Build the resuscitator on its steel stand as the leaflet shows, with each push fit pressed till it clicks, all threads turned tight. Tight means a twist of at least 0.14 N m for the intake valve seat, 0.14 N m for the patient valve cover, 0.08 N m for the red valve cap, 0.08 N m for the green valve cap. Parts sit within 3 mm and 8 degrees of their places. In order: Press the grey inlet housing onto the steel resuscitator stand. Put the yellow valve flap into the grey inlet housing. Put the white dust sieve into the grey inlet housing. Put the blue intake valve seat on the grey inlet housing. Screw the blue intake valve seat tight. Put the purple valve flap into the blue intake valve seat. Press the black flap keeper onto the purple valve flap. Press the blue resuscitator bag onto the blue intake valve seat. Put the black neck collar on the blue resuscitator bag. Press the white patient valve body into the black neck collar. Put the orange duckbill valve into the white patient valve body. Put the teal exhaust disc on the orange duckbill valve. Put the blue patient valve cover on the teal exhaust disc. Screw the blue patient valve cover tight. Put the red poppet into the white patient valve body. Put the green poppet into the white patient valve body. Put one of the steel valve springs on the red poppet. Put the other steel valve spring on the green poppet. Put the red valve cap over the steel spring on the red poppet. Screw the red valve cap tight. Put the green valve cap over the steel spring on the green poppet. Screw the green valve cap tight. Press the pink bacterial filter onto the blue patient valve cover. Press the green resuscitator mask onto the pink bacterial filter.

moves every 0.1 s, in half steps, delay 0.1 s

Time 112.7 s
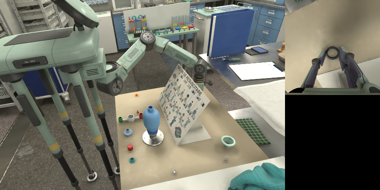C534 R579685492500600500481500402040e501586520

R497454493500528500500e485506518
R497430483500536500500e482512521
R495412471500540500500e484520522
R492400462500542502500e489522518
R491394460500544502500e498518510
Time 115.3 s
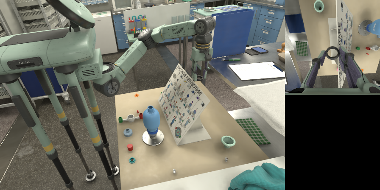C534 R562613447499600500400499490040e500579507

B443500500
B439500500
B436500501
B439500501
B443500500
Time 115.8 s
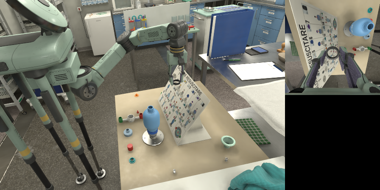C534 R530613442500600500400500490040e468579502

B449500500
B458500500
B468500500
B481500500
hold
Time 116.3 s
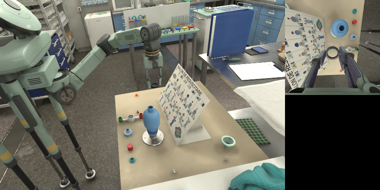C534 R504612438500600500400500490040e443579498

hold
hold
hold
hold
hold
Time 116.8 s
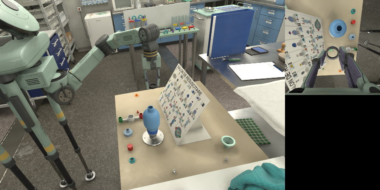C534 R503613438500600500400500490040e441579498

hold
hold
R495506483500512500500
R491516462500524500500
R488526443500528500500
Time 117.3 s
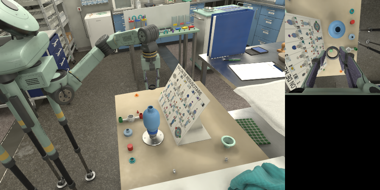C534 R502614436500600500400500496040e442579498

R484534432500528500500
R483544434500528500500
R487546447500526500500
R491542468498522500500
R496536487498516500500
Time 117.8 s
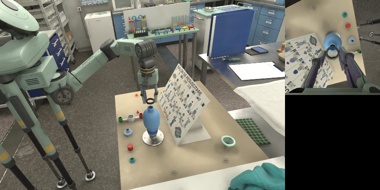C534 R498625420500600501402500522040e448583492

R500520498
R500506500500502500500
hold
hold
hold
hold
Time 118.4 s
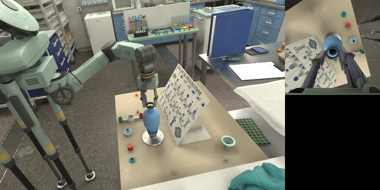C534 R498628419500600500404500527040e449586493

R502500502
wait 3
R500502500
R500506498
R500508498
R500510500
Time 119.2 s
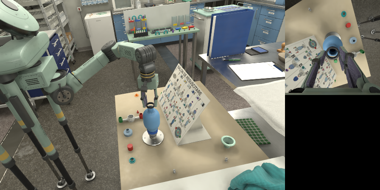C534 R498629419500600500404500527040e450587493

R500512500
R500512500
R500514500
R500516500
R500514500
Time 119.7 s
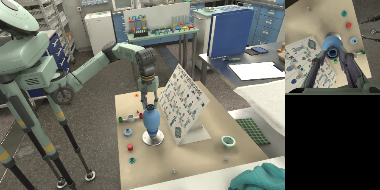C534 R498632419500600500404500527040e450588493

R500512500
R500512500
R500512500
R500508500
hold
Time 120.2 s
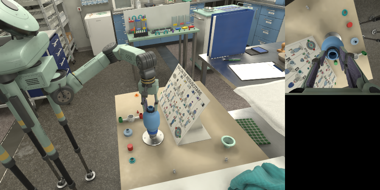C534 R498636419500600500404500527040e450590494

hold
R500500500500500500516
hold
hold
hold
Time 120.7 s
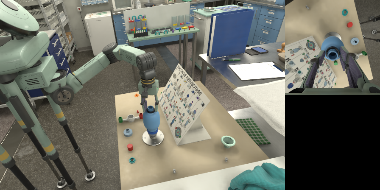C534 R498636419500600500404500527049e450590494

hold
hold
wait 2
R500478500500500500516
R499460506500504500500
R496468532500518500500
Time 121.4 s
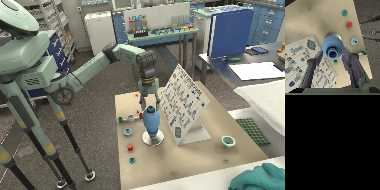C534 R498633419500600500404500528059e450589494

R495492562500532502500
R492524582500540502500
R486552589500542500500
R475566581500542500500
R464572575502542500500e444534565
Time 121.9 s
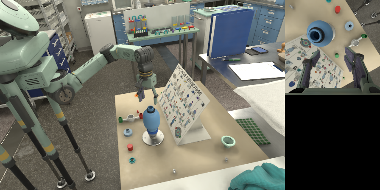C534 R496638438500600500418500557072e443594506

R452574565502542500500e435516559
R438574554500542500500e435528555
R428574542500542502500
R427570534500542502500
R428564526500542500500
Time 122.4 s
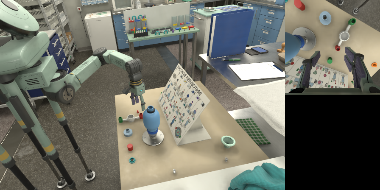C534 R478660454500600500451500587072e422607525

R434554519500542500500
R451540514502542502500
R466528510502540502500
R483514505500524500500
R496504501500508500500
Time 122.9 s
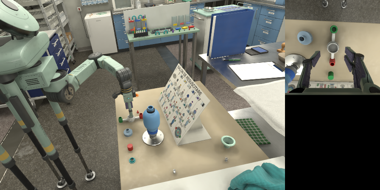C534 R466670457500600500483500599072e413614530

hold
hold
R500512500
R498524500
R498532500
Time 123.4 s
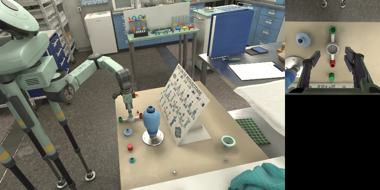C534 R466672457500600500484500599072e413615531

R500532500
R500534500
R500532500
R500526500
R500518500
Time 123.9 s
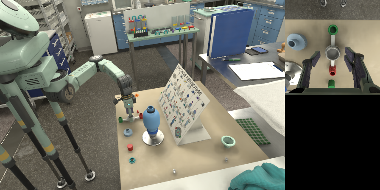C534 R466681457500600500484500599072e413620531

hold
hold
hold
R500500500500500500465
hold
hold
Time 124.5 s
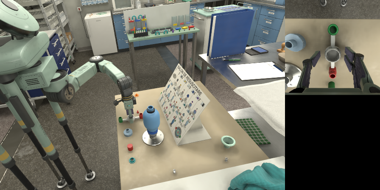C534 R466682457500600500484500599070e413620531

hold
hold
hold
hold
hold
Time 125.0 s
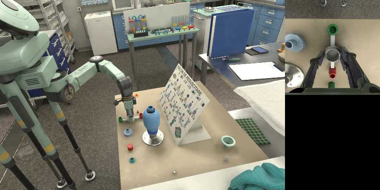C534 R466682457500600500484500599047e413620531

hold
hold
hold
hold
R502478498500482500500
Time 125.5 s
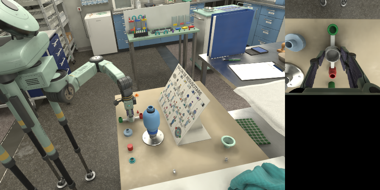C534 R466682457500600500484500599046e413620531

R505450493500464500500
R515426482500454500500
R526412470500448500500
R536402460500444500500
R541398452500444500500
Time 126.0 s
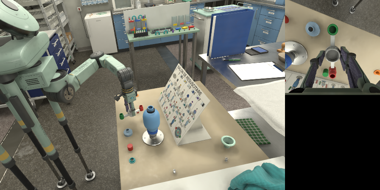C534 R470665453500600500448500585046e418612528

R544398449500444500500
R546402447500444500500
R549406444500444500500
R552410438498444500500
R554418435498444498500
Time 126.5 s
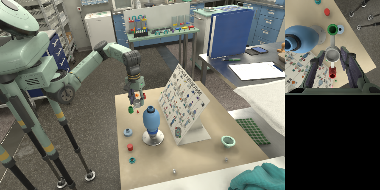C534 R482638438499600501412499547046e433592514

R559422431500444498500
R559442431500444498500e551468422
R554464438500446498500e551494432
R535500462500454498500
R515526484500466498500
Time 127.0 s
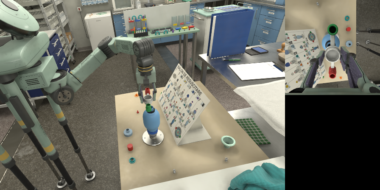C534 R497622420499600500400499496046e446581493

R504522499498482500500
hold
R500502502500500500500
R498500500
hold
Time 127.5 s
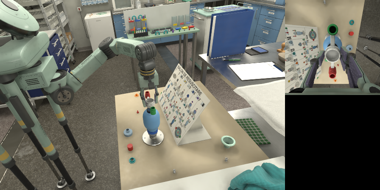C534 R498626419500600500401500484046e447581492

R500502500
R500506500
R500510500
R500510500
R500510500
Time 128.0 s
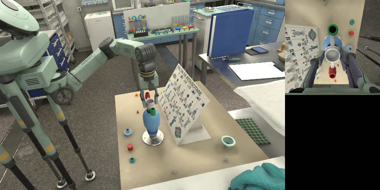C534 R498627419500600500401500484046e447582492

R500510500
R500510500
R500512500
R500512500
R500510500
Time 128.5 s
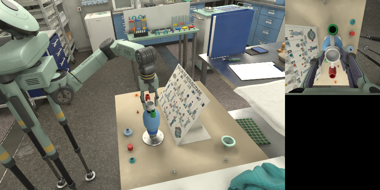C534 R498630419500600500401500484046e448583493

R500506500
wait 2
R500510500
R500514500
R500520500
R500524500
R500530500
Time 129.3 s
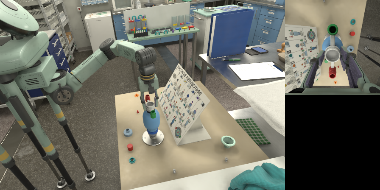C534 R498631419500600500401500484046e448583493

R502532500
R502534500
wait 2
R502524500
R500514500
R500504500
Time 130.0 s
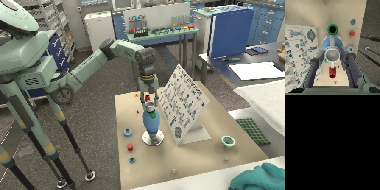C534 R498631419500600500401500484046e448584493

R500496500
R500494500
hold
hold
R500494500500500500516
hold
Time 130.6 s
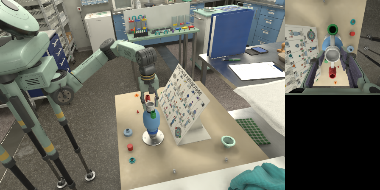C534 R498631419500600500401500484046e448583493

hold
hold
R500502500
hold
hold
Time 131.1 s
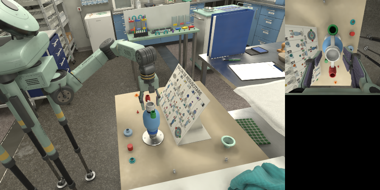C534 R498630419500600500401500484062e448583493

hold
R500476502500498500500
R498456510500494500500
R488462543500482500500
R480486580500472500500
R475508605500468500500
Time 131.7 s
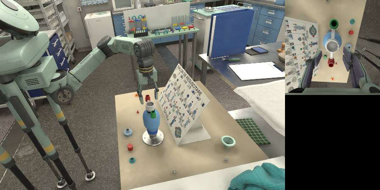C534 R496623425500600500403500475062e445580495

R473524615500466500500
R473534615500466502500
R473538615500466502500
R472542613502466500500
R472546609502468500500
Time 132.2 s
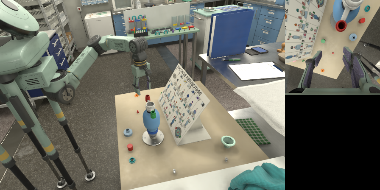C534 R489631457500600499416500445062e425583515

R474550609500466500500
R474556611500466502500
R475560603502468502500
R476566601502466500500
R476566599500466500500
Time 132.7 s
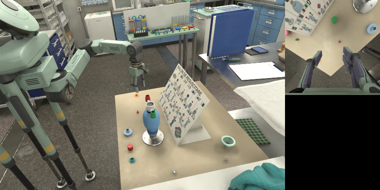C534 R482647487500600500438500422062e404591528

R474568599500468500500
R476572599502466500500
R477572597502466500500
R478564588502468500500
R480556576502466500500
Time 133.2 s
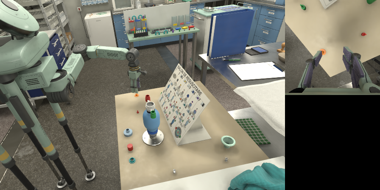C534 R476666514499600499466499406062e389600534

R488542557500466498500
R491528539500470498500
R495514519502482500500
hold
hold
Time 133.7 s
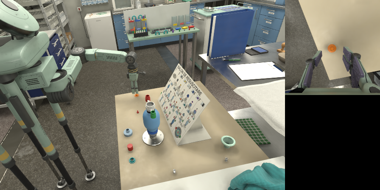C534 R473675525500600500490500401062e383605536

hold
R500512500500520500476
R500526502500538500500
R500532502500540500500
R500532502500534500500
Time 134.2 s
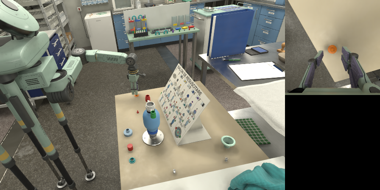C534 R473678525500600500472500404050e384606536

R500528500500520500500
R500520500
R500510500
hold
R500500500
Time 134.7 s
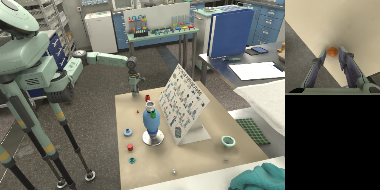C534 R473684525500600500460500408038e384610536

hold
R500500500500500500473
hold
hold
hold
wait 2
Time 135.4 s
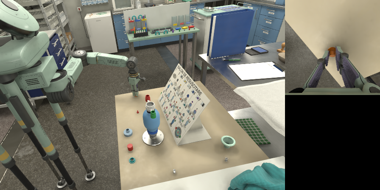C534 R473684525500600500460500408015e384610536

hold
R500500500500500500496
hold
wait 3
R503478494500496500500
R508452487500490500500
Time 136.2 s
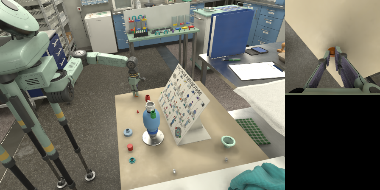C534 R473683525500600500461500408014e384610536

R520434469500488500500
R531426449500486500500
R540418434500486500500
R544418427498486500500
R546420423498486502500
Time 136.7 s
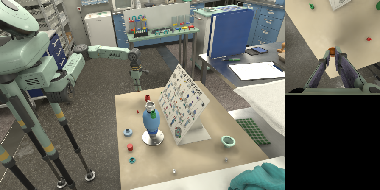C534 R481663513500600500472500404014e391600534

R549420421500486500500
R549420419500486500500
R547422419500486500500
R544426414500486500500
R540430410500486500500e569488466
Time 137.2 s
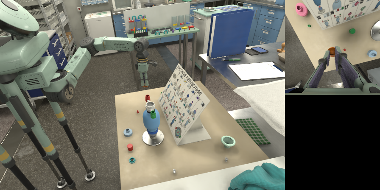C534 R493641491500600500486500401014e408587526

R533434404500486500500e567494465
R526442401500486500500
R517448391500486500500
R509454384498486500500e557490453
R502464387498486498500e555498455
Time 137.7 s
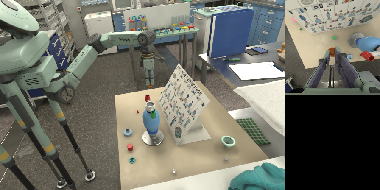C534 R500624462499600501499501400014e426580513

R496470384500486500500e550484446
R492474383500488500500e555494445
R491480381498486500500e557502441
R493492391498486500500e545494441
R494502408500486500500e534490447
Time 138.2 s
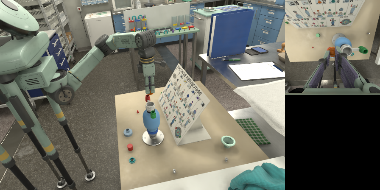C534 R499617430500600500513500401014e441579498

R494518440500488500500
R498530475498492500500
R499524494
hold
hold
